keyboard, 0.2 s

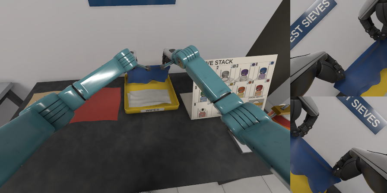R 109 385 587, -8 92 39, -17 -39 90, 0, tips 15 38 125, 21 50 125, 3 47 125. L -62 384 568, -2 92 40, 3 40 -92, 0, tips 17 -39 125, 22 -51 126, 4 -47 126. Base. Head 0 48. Camera 1353, 0 74 67, 100 0 0

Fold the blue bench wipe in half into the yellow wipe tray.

R> f1 w2 L> f1 w2
